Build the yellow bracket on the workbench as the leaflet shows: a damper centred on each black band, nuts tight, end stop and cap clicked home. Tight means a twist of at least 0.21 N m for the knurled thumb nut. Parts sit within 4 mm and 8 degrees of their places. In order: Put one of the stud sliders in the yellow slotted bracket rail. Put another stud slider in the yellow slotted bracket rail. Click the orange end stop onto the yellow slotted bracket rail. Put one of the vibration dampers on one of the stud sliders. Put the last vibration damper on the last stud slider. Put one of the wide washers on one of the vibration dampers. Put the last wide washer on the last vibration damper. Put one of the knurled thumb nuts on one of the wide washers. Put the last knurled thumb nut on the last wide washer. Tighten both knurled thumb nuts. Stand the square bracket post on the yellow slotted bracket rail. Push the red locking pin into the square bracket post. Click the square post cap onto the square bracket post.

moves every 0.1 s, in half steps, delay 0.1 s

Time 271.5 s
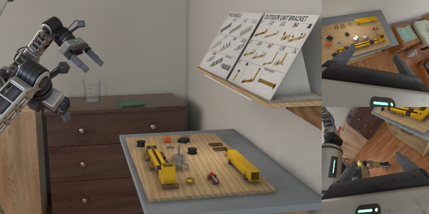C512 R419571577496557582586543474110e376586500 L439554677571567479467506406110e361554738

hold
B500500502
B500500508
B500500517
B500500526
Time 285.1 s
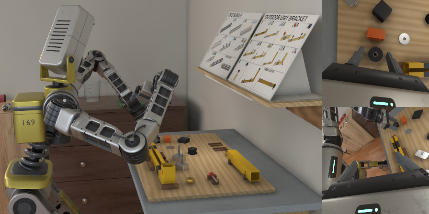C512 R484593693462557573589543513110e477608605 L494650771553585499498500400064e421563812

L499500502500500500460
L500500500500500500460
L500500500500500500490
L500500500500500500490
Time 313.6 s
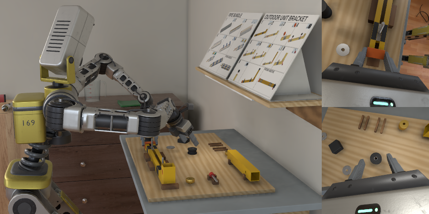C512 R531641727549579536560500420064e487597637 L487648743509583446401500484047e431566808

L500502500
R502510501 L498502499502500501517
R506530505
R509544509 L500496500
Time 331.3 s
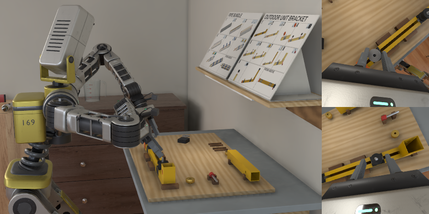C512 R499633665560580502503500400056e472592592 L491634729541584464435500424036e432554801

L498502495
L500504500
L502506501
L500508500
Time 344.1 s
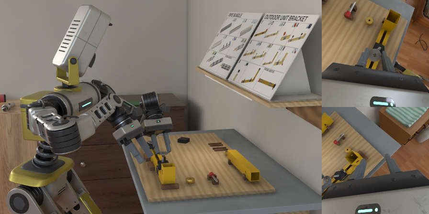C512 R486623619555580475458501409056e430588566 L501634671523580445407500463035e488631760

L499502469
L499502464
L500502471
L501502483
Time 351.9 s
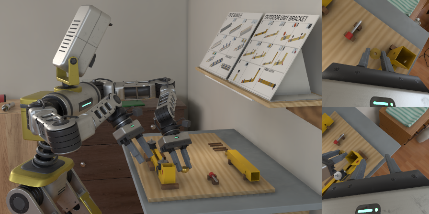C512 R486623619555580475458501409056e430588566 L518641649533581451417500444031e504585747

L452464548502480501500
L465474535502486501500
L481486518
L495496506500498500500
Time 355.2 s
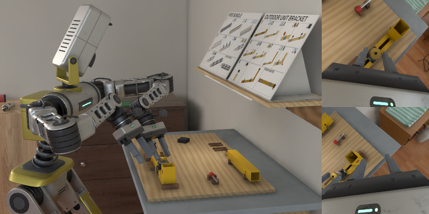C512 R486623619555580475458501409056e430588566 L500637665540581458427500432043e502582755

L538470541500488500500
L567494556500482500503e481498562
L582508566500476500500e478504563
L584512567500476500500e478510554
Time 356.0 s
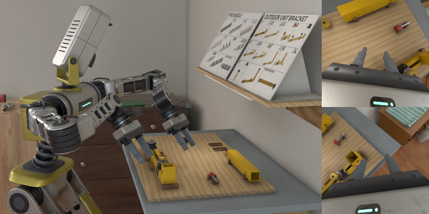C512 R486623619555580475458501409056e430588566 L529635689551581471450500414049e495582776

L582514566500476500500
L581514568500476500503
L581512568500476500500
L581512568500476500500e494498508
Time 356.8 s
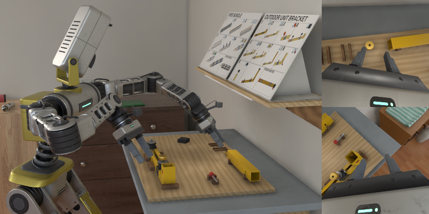C512 R486623619555580475458501409056e430588566 L564640717558581490482500402052e491585781

L521502516500494500500
L506500505
hold
hold
hold
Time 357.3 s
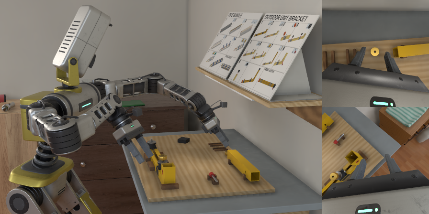C512 R486623619555580475458501409056e430588566 L568641720558581492486500401055e492586781

L505522498
L511542496
L512550497
L511542496498500499500
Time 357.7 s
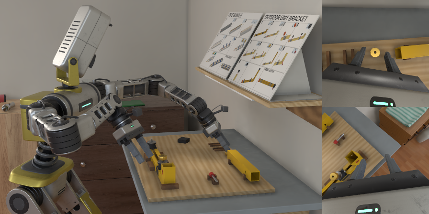C512 R486623619555580475458501409056e430588566 L569647720558581492486500401055e493588779

L506526496
hold
hold
L500498500500502500460
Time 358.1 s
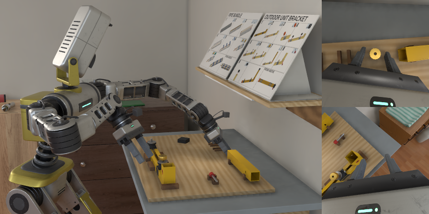C512 R486623619555580475458501409056e430588566 L571651719558581492486500401055e494591778

L500498500500502500460
L500500500500500500460
L500500500500500500490
L500500500500500500490
L500500500500500500490
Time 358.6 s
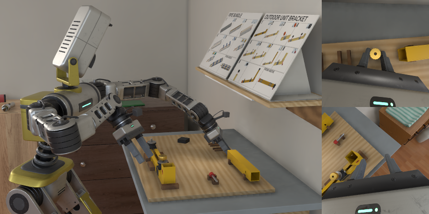C512 R486623619555580475458501409056e430588566 L571651719558581491486500401030e494591778

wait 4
L500488500
L500478500
L500474500
L499480502
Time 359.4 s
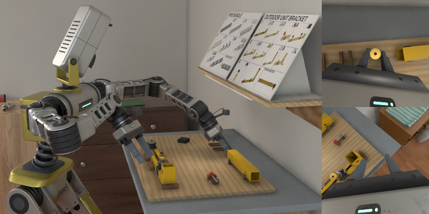C512 R486623619555580475458501409056e430588566 L571648719558581491486500401030e493590778

L502486501
hold
hold
hold
B500500501
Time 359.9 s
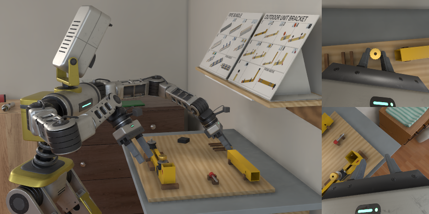C512 R486623619555580475458501409056e430588566 L571646719558581491486500401030e493589779

B498500509
B496500522
L498500504 B494500538
R501500503 B492500551
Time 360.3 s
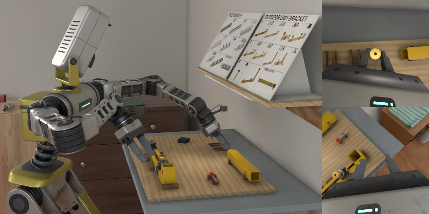C512 R488623623556580478462501407056e433588567 L568646727559581494490500400030e490589781

L498500504 B490499561
B488499568
L497498501500498500500 B488499570
B489499569
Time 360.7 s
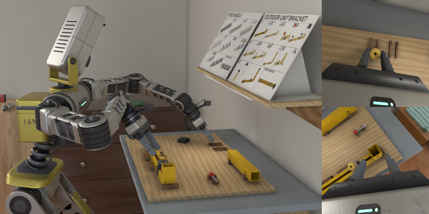C512 R495623642559580489480501402056e451588576 L553646759559581505509500400030e468589797

B490499563
R500500500 L501500498 B491500554
B493500542
L503500499 B495500528
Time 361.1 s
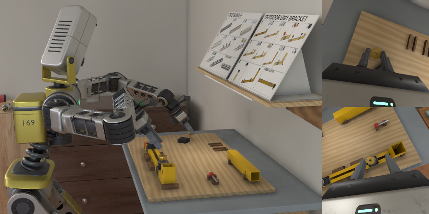C512 R498623661560580499498500400056e467588588 L534646786557581516528500404030e442589808

R501500498 L503500497 B498500512
R500500496 L502500495
hold
hold
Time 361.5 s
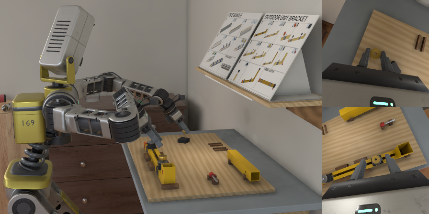C512 R498623664560580501502500400056e471588592 L530646790556581518531500405030e435589810

hold
R500502500498494505500 L488494477500506500500
R501504503495486511497 L474488451500512500500
R503506503494480517500 L460484429500516500500
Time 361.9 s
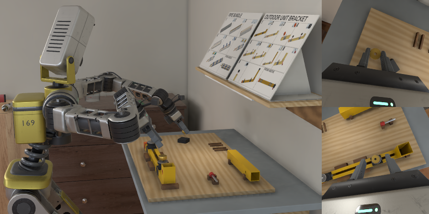C512 R498623664558582502505499400056e470588591 L529645787556581516528500404030e435589811

R503508503493476521497 L453482415500518500500
R503508503490474522500 L449480409500520500500
R501508503489474524500 L448480406500522500500
R501508503489474524500 L448480406500522500500e507484494
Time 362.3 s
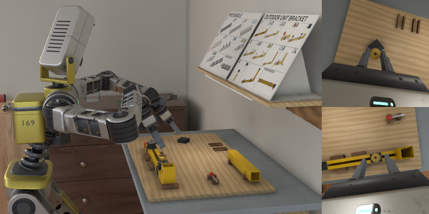C512 R499625665543590506523495403051e470588590 L518641769559581508514500401030e433588812

R501508503492474523496 L449480404500522500500
R502508501492474523500 L448480406499522502500
R502506501490474522500 L448480406499522502500
R502506501489474524500 L449480409500522500500
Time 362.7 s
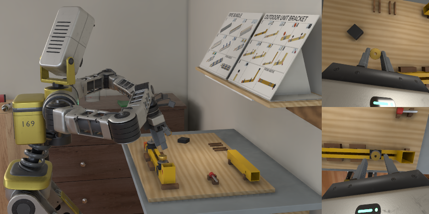C512 R499627665526596507543495410047e471588592 L507637748559581499498500400030e435585810

R502506501491474525496 L452482412500522500500
R502508501492474523500e512494517 L461486432500516500500e527484479
R500508500491476520500 L473490453500510500500
R500504500493480516500 L487494476499506502500
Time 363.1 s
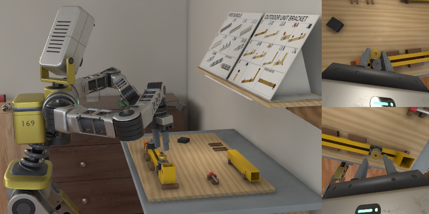C512 R499628665507600503561498420043e474588596 L497633732559581491484500401030e442583805

R500502500495486511500
R500500500498494505500
R500500500 L500500500
hold
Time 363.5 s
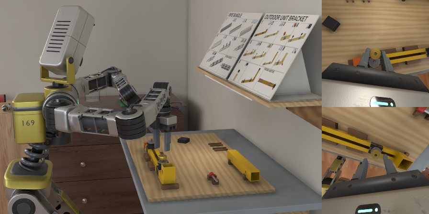C512 R499629665500600500567500426043e475588598 L496633730558581490482500402030e443582804

hold
hold
L487500499
L475502497
L472502498
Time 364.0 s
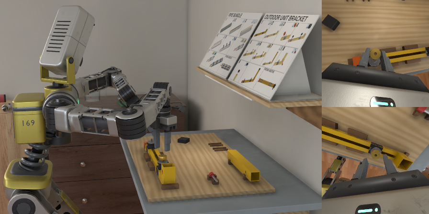C512 R499629665500600500567500426043e476588599 L494633729558581490482500402030e443582804

L477502498
L487502501
L496502500
L498504499
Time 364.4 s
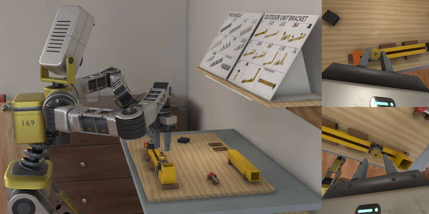C512 R499629665500600500567500426043e476588599 L490634729558581490483500402030e442582805

L500506500
L500508500
L500506500
L500504500
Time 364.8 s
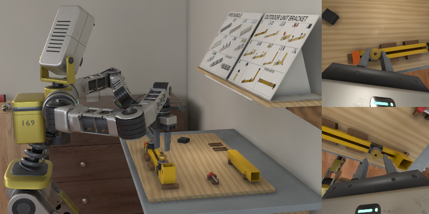C512 R499629665500600500567500426043e476588599 L490635729558581490483500402030e442583805

hold
hold
L500504500
L500510500501500498512
hold
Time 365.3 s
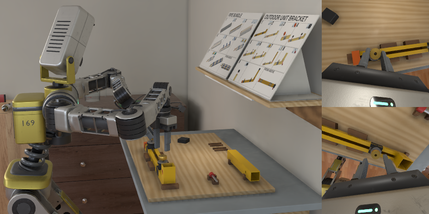C512 R499629665500600500567500426043e475588599 L490636729558581490483500402030e442584805

hold
L498502499
hold
hold
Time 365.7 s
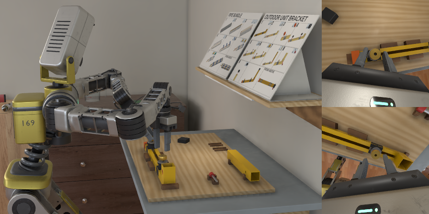C512 R499629665500600500567500426043e476588599 L490637729558581490483500402042e442584805

hold
R503518499 L500500500499496508500
R503536497 L500500500498492519500
R502542496 L500498500499486526500
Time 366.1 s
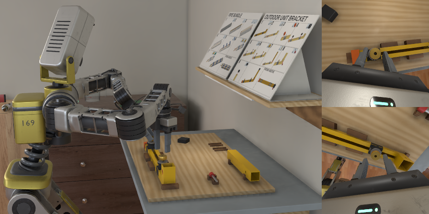C512 R500631665500600500567500426043e475588598 L490637729555583491485499401042e443584804

R500536500 L499498502501484531500
R500522500 L499500502500482533500
L497500501500482533500e522486475
L496502500500484533500
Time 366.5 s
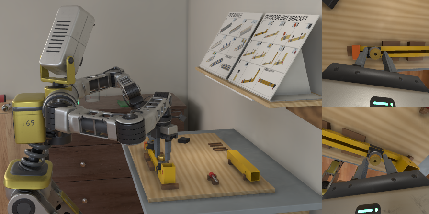C512 R500638665500600500567500426043e475591598 L490637729535594496498497400042e447582800

L497502501500484533500
L497504501500482533500
L498502499499482530500
R500500500 L498502499499486526500
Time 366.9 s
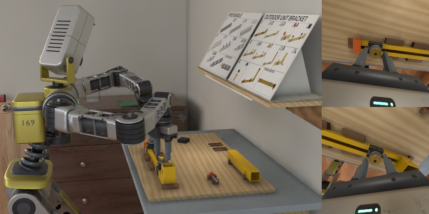C512 R500638665500600500567500426043e475591598 L489637730511599500511498401042e451581795

L498500499501492518500
L498500499500496509500
hold
hold
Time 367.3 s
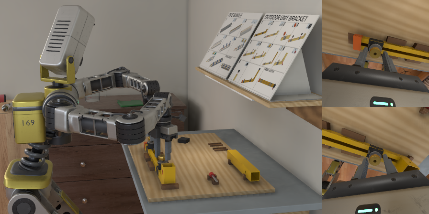C512 R500638665500600500567500426043e475591598 L489637729499600500517500401042e454581792

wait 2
R499500502
R498500504500492500500 L501500503500498500500
R499500502500456500500 L501500503500480500500
R500500500500418500500 L500500500500462500500
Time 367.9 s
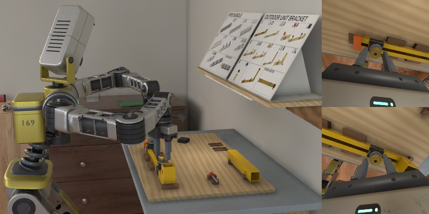C512 R500638665500600500572500430043e475591598 L489637730500600500519500402042e454581793

R500500500500402500500 L500500500500454500500
R500500500499398502500 L500500500500454500500
R500500500499398502500 L500500500500454500500
R500500500500398500500 L500500500500452500500e498488499
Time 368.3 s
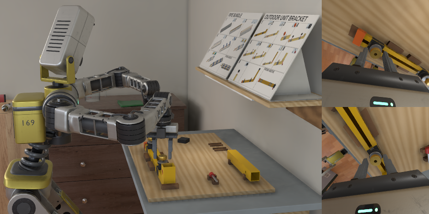C512 R500638665500600500600500496043e475592598 L489637730500600499551500414042e453581793

R500500500500398500500 L500500500500452500500
R500500500500398500500e499494497 L501500498500454500500
R499500502500398500500 L500500500500454500500
R500500500500398500500 L500500500500454500500
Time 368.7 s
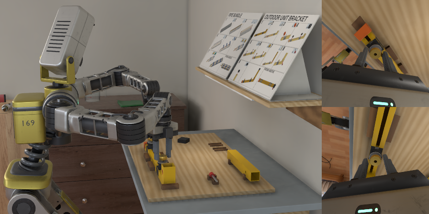C512 R500638665500600500575500566043e475592598 L489637729500600499578500437042e453579792

R500500500499398502500 L500500500499454502500
R500500500499398502500 L500500500501452503500
R500500500502398501500 L500500500502452501500
R500500500502398501500 L500500500500454500500
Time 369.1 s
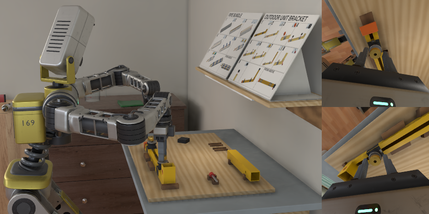C512 R500638665500600500508500600043e475592598 L489637730499600500595501469042e453579792

R500500500500398500500 L500500500500454500500
R500500500500398500500 L500500500500454500500
R500500500500398500500e499494497 L500500500500454500500
R500500500500412500460 L500500500500464500460
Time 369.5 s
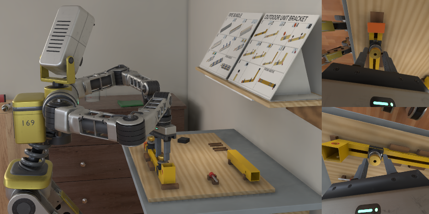C512 R500638665500600500437500578043e475593598 L489637729499600499600501503042e453578792

R500500500500486500460 L500500500500518500460
R500500500500566500460 L500500500500578500460
R500500500498602499490 L500500500500606500490
R500500500500610500490 L500500500500610500490
